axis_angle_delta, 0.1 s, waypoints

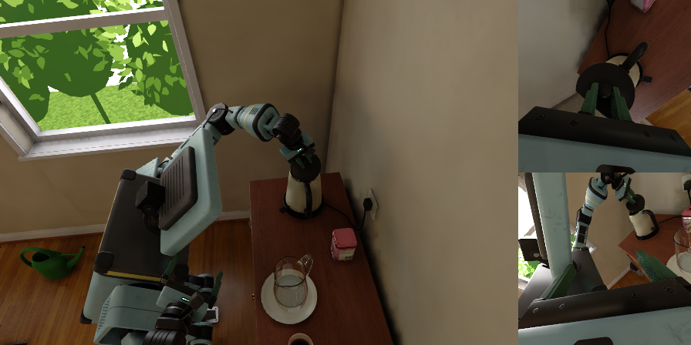R 266 -180 403, 22 95 -24, 85 -31 -43, 110. L 618 262 288, 35 9 -93, -87 -35 -36, 23. Camera 462 -565 1167, -2 67 -74, 99 -6 -8

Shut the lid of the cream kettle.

right position: 0.0 0.0 0.0; rotation: 0.36 -0.04 0.93 0.2
left position: 0.1 2.7 -2.1; rotation: -0.67 0.62 0.42 12.4; gripper: 1.9
